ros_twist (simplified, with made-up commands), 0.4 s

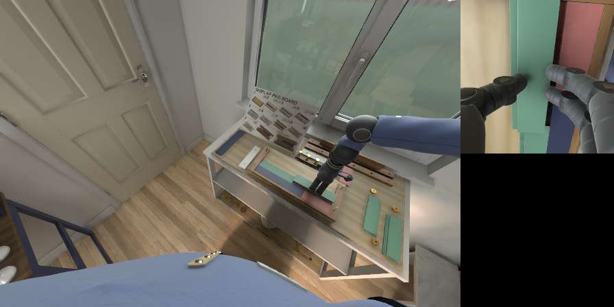R 584 -312 820, 0 -1 -100, -91 41 0, 22, tips 0 -24 177, 15 20 179, -15 20 179. Base. Camera 131 11 1506, 63 15 -76, 23 -97 -1

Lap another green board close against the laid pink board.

twist: {linear: {x: 0.004, y: 0.009, z: -0.021}, angular: {x: -0.04, y: 0.02, z: 0.00}}
gripper: {position: 0.007}
thumb: {thumb_x: 0.000, thumb_y: 0.000, thumb_z: 0.000}
index: {index_x: 0.000, index_y: 0.000, index_z: 0.000}
middle: {middle_x: 0.000, middle_y: 0.000, middle_z: 0.000}
cmd_vel: {linear: {x: 0.000, y: 0.000}, angular: {z: 0.000}}
